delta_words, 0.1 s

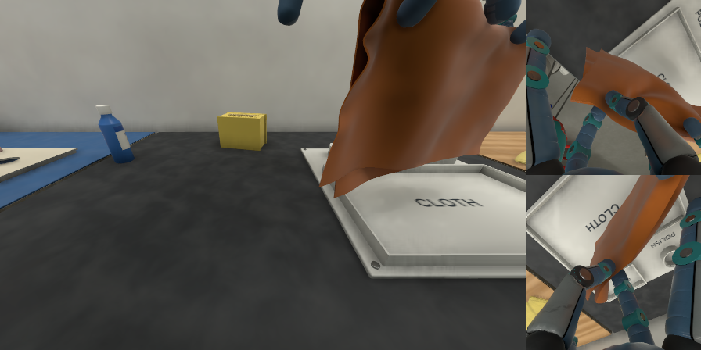R 250 -45 222, 1 100 1, -17 0 98, 0, tips 0 -7 125, 83 0 119, 0 5 127, -83 0 119. L 93 -43 163, 0 100 -1, -9 1 100, 0, tips 0 -1 123, 75 0 122, 0 -15 123, -83 0 119. Base. Head 12 29. Camera 165, 0 48 88, 100 0 0

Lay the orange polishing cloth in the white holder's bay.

R right 1 near 1t500519488i502500499m500472483r498500499 L right 0t500486490i500500500m500522487r498500499 B501506437
